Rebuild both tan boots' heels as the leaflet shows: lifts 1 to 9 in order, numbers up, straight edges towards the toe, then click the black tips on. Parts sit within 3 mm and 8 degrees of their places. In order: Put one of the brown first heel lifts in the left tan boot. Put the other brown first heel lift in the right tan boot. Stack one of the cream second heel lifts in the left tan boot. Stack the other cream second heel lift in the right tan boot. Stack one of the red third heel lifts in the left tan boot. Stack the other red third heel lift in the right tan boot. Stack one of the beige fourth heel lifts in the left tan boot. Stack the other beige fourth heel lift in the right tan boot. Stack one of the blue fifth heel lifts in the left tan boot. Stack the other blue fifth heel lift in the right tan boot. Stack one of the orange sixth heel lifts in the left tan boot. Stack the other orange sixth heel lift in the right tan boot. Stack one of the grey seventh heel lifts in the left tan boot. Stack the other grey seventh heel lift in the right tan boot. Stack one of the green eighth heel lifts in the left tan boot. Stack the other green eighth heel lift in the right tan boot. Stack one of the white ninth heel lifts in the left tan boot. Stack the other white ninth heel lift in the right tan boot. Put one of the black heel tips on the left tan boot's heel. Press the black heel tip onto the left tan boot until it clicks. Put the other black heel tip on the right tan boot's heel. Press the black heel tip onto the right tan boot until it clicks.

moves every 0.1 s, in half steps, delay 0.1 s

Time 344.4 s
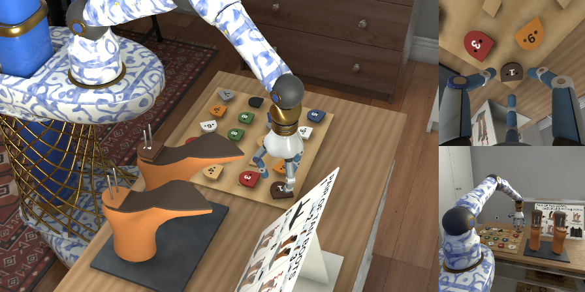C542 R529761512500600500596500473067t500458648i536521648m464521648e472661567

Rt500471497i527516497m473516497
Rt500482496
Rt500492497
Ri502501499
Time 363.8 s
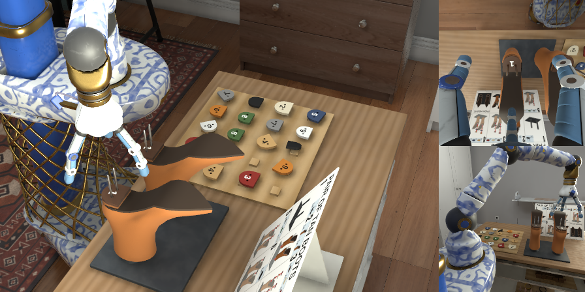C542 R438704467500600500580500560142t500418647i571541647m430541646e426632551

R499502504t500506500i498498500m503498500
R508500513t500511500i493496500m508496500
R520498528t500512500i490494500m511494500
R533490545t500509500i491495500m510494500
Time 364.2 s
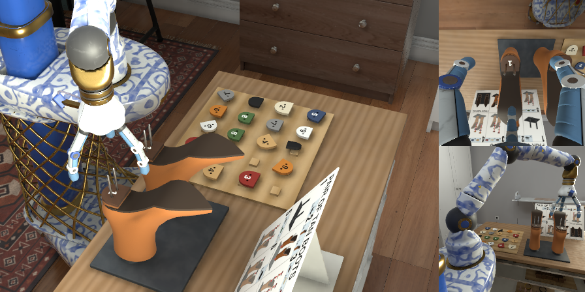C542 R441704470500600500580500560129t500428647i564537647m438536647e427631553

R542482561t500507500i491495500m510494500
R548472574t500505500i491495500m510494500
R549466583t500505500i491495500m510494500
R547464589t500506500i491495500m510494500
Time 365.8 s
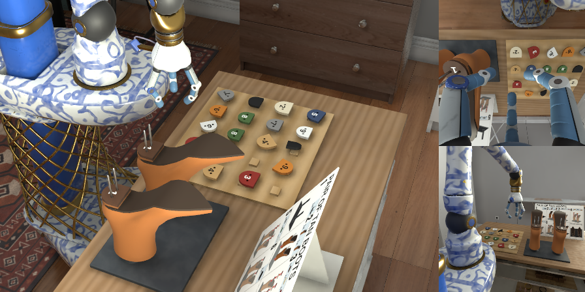C542 R467717534500600500580500560054t500461646i528517646m472516646e414615592

R497608516i503502500
R498608512
R497606508m498501500e594532444
R496598505e594538444
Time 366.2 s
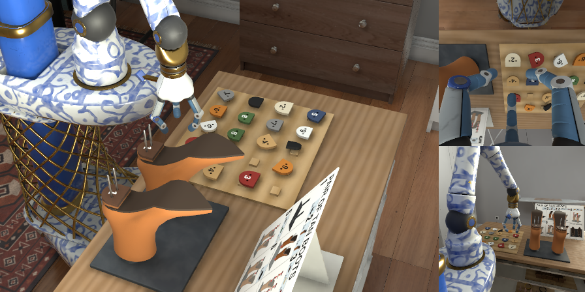C542 R467740537500600500580500560057t500463646i531518646m469518646e424618585

R497584503
R497564501
R497548501
R497530501
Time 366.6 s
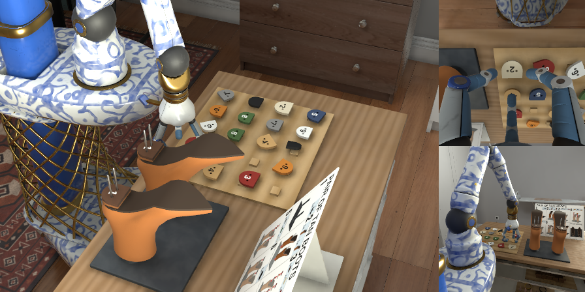C542 R467757537500600500580500560058t500463646i531519646m468518646e436623576

R498518499
R496512499
R496508499
R497504501
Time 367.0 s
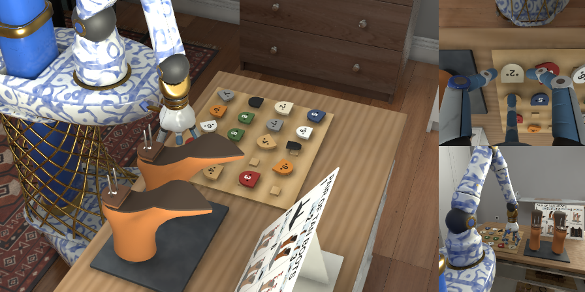C542 R467761537500600500580500560058t500463646i531519646m468518646e439625573

hold
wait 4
R496500499
hold
hold
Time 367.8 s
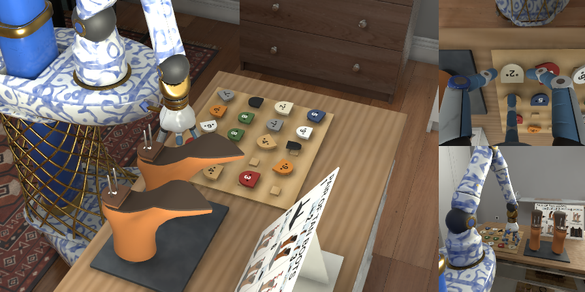C542 R467761537500600500580500560058t500463646i531519646m468518646e439625572

R498502499
hold
R497504501
R497522501498498499500
R498540499
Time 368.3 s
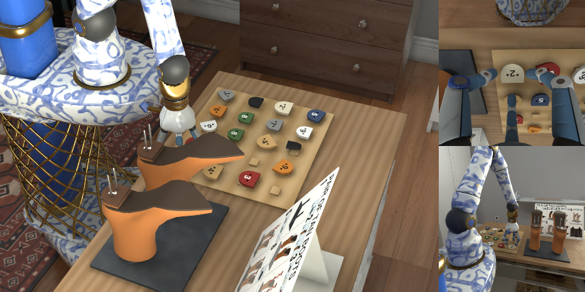C542 R467761537500600500580500560058t500463646i531519646m468518646e439626572

R498544499
R496536499
R497522501
hold
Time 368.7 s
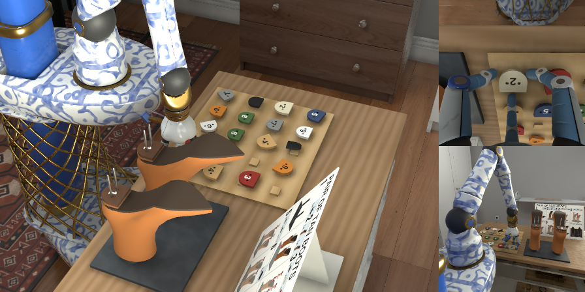C542 R467770537500600499579500561058t500463646i531519646m468518646e444631566

hold
hold
R496504499t500502500i498499500m502499500
Rt500508500i496497500m504498500
Rt500504500m504498500
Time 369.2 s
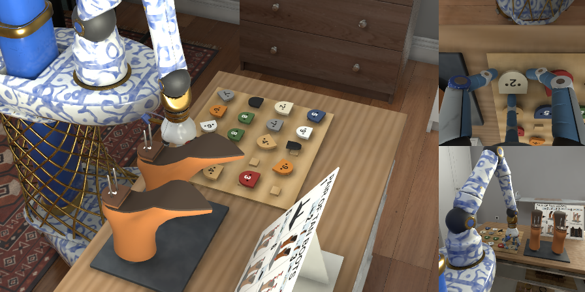C542 R467770537500600499579500561055t500465646i531518646m469518646e444631566

R497502501t500505500i496498500m504498500
Rt500504500i496498500m504498500
R497500501i496498500m504498500
R497482501t500504499i494496498m507496498
R496458501t500510496i487492494m514492494
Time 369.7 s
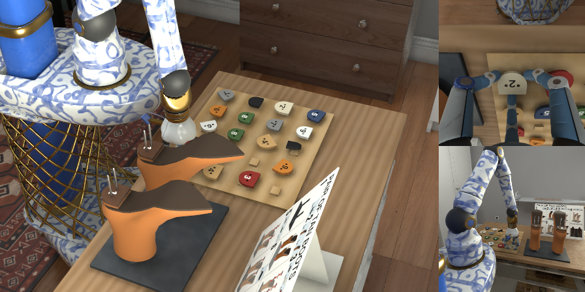C542 R467770537500600499579500561046t500470647i527516647m472516647e443630567

R496426501t500515494i481489491m520489491
R497402497m519489492
R494386492
R494378487
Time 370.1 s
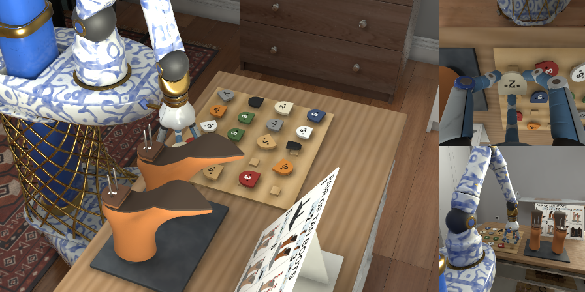C542 R467752537500600499579500561043t500471646i526515646m474515646e431621579

R491374482
R490374475
R488376466
R485380457
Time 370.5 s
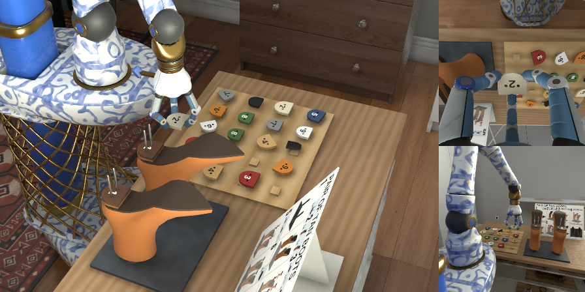C542 R466726532501600499579500561043t500471646i526515646m474515646e417616589

R479388444
R473396433500502500500
R466412422
R460430416
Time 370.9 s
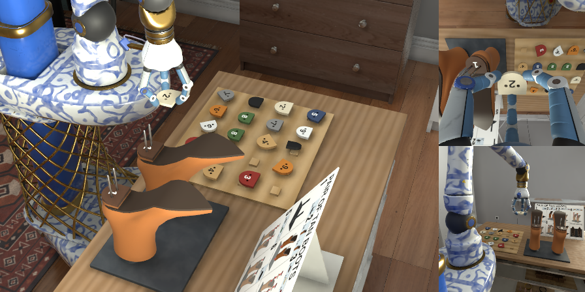C542 R462702520501600499580500560043t500471646i526515646m474515646e415616589

R459456422
R461478436
R471492456
R481498474
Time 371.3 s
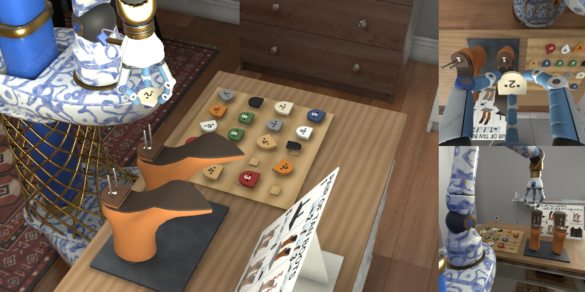C542 R454694505501600499580500560043t500471646i526515646m474515646e419617582

R488500487i482491493m518489492
R490502492
hold
hold
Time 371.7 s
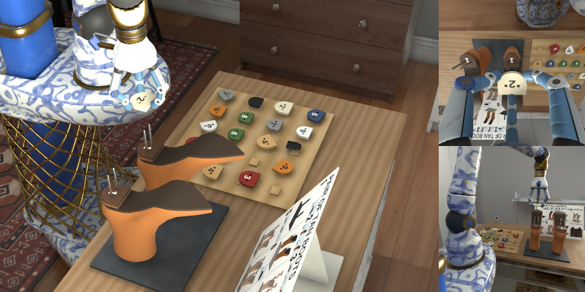C542 R452693502501600499580500560043t500471646i526515646m473515646e419618581

hold
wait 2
R498526499
R500550500497500501500
R500564500
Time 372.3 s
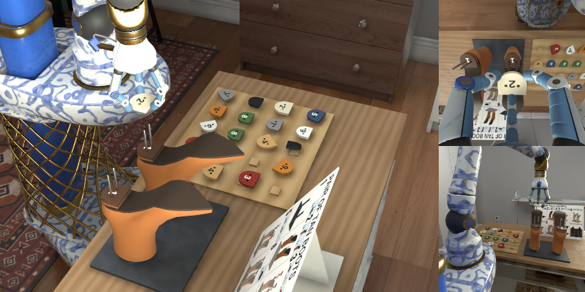C542 R452697502500600499580500560043t500471646i526515646m473515646e420618581

R497564501498502499500
R496548501
R497524501
R497508501
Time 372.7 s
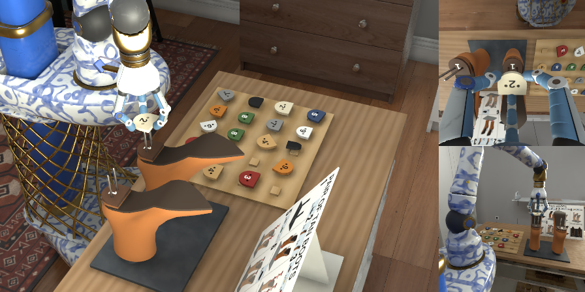C542 R453708502500600498580501560043t500471646i526515646m473515646e421619579

hold
hold
hold
R497504501
R497506501
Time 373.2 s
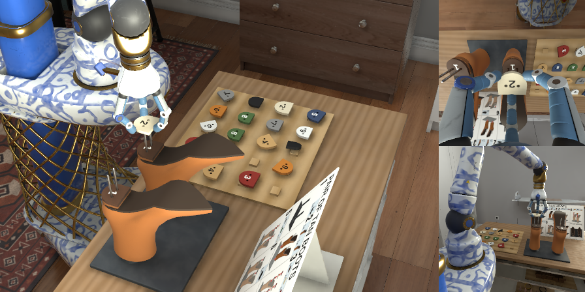C542 R453709502500600498580501560043t500471646i526515646m473515646e422619579

R497508501
R496510501
R496510501
R497508501
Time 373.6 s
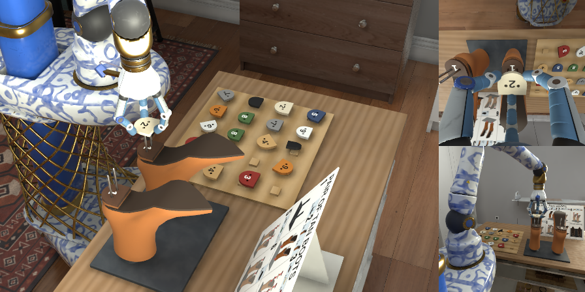C542 R453710502500600498580501560043t500471646i526515646m473515646e422619578

R497504501
hold
hold
R496526501
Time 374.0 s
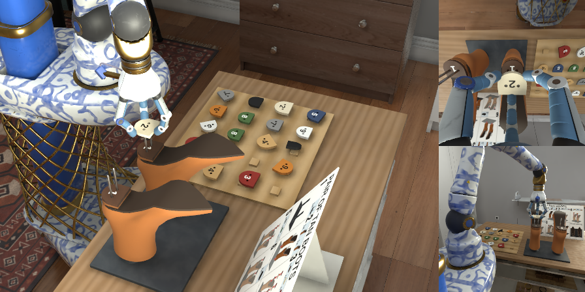C542 R453711502500600498580501560043t500471646i526515646m473515646e422619578

R497552501
R498564499
R496558499
R496540501
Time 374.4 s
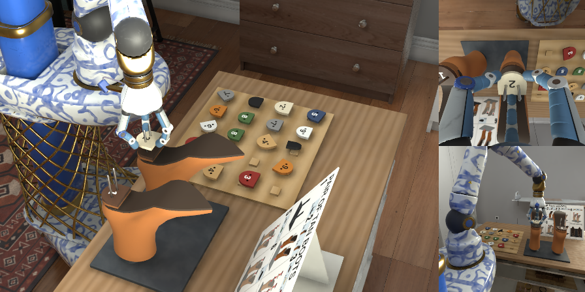C542 R453721502500600498580501560043t500471646i526515646m473515646e424620575

R497522501
hold
R496504501
hold
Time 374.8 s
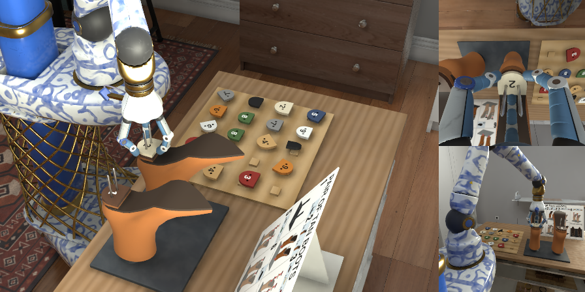C542 R453725502500600498580501560043t500471646i526515646m473515646e426621573

hold
Rt500507498i491495497m510495497
R497502501t500499500i499500500m501500500
Ri501500500m499500500
Rt500499500i501501500m499500500
Rt500498500i502501500m499501500
R496498501t500498500i502501500m498501500
R496478501t500494500i504502500m496503500
R496454501
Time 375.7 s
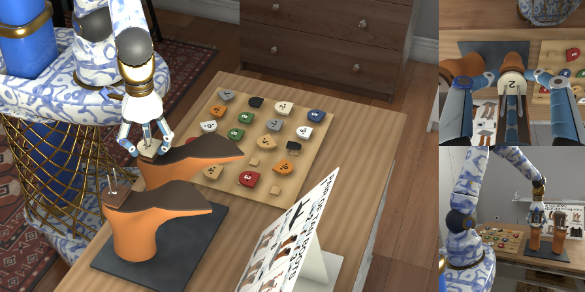C542 R453725502500600498580501560050t500468646i528516646m471517646e426621574

R497424501t500497500m498501500
R503404503
R524410515
R550430528500498500500
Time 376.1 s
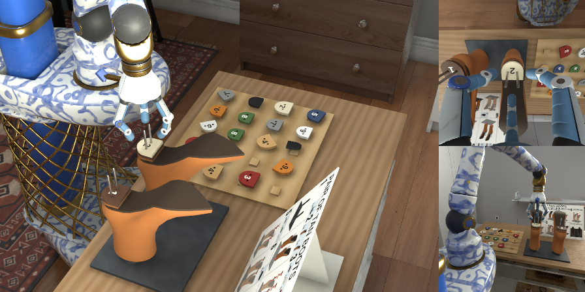C542 R454707502500600497580501560058t500463646i531518646m468518646e421618580

R580462545502498501500
R600490560
R607516569
R603528574501498498500
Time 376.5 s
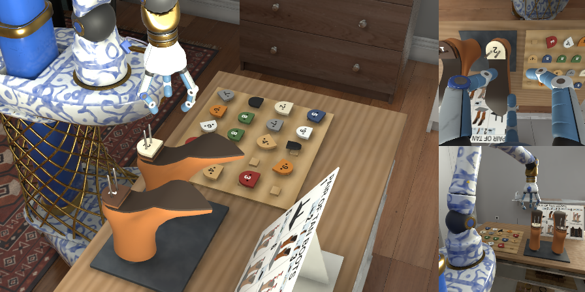C542 R469700511500600498580501560058t500463646i532518646m468518646e422618583

R599538579
R594544582503498499500e577522491
R589550584
R587552585
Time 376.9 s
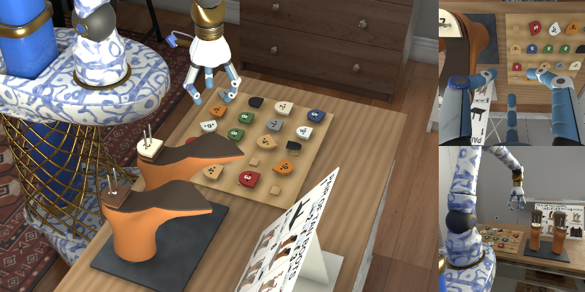C542 R491708527500600499579501561058t500463646i532518646m468518646e429619584

R580554587501498498500
R575556590
R571560595
R566560595501498498500
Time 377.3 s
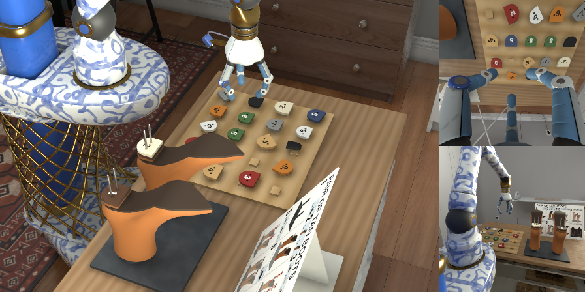C542 R512721548499600499578501562058t500463646i532518646m468518646e442623587

R562564596
R557568596
R553570597
R548572598
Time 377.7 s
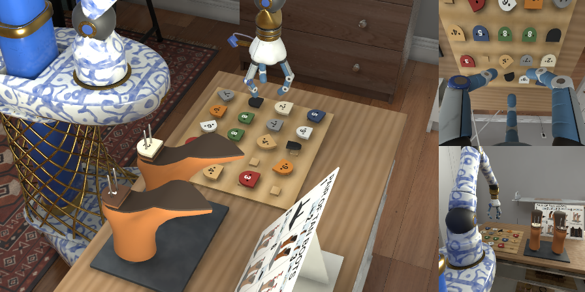C542 R525735569499600499578501563058t500463646i532518646m468518646e455629592

R543576594503498499500e585566530
R537580589
R526572571501500498500
R516560550
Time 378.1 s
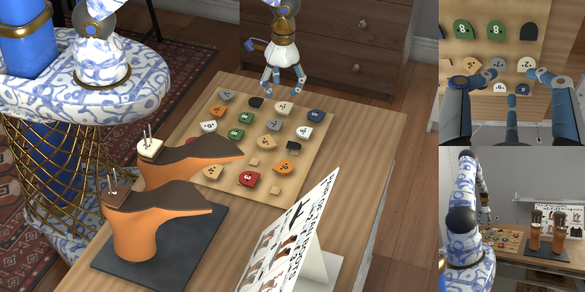C542 R535751588499600500577501563058t500463646i532518646m468518646e466638600

R509544529
R501530515
R498518506
R497510501
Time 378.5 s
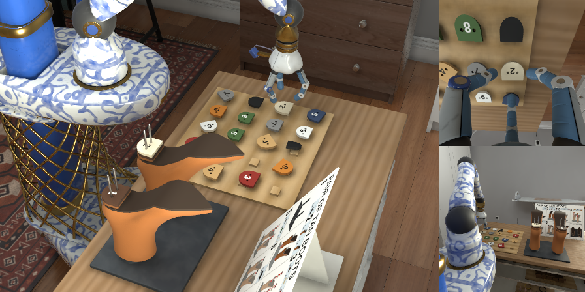C542 R537760594500600500578500563058t500463646i532518646m468518646e470642601

hold
hold
hold
hold
R496522501
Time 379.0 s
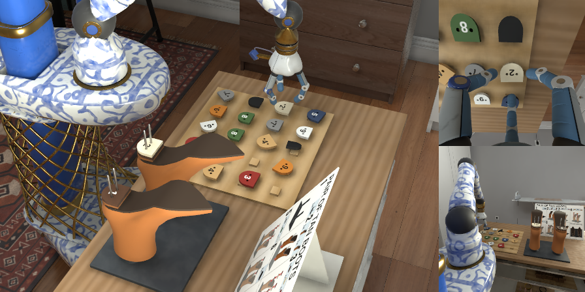C542 R537761594500600500578500563058t500463646i532518646m468518646e470642601

R494542500
R496546499
R496536499
R496522501
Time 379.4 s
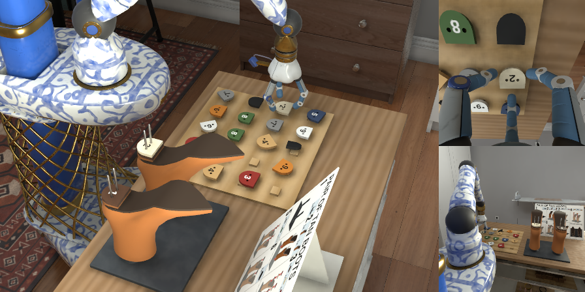C542 R537768594500600500578500563058t500463646i532518646m468518646e474647601

hold
hold
hold
R497502501t500504500i496498500m505498500
Ri492496500m509495500
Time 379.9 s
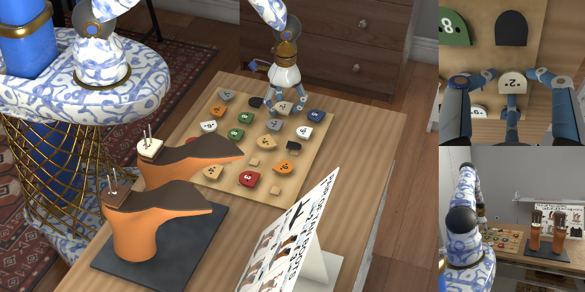C542 R536770594500600500578500563058t500463646i532518646m468518646e474647601

R497502501t500504500i496498500m504498500
Rt500504500i497498500m504498500
Rt500504500i501501500m500501500
R496498501t500502499i496498499m505497498
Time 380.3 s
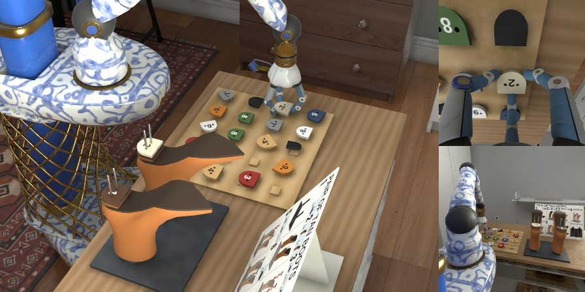C542 R537770594500600500578500563047t500468647i527516646m473516647e474647601

R496480501t500507498i488493496m512492496
R496454499t500513495i481489492m519488492
R497420497t500514495i481489492m519489492
R494396494t500515495
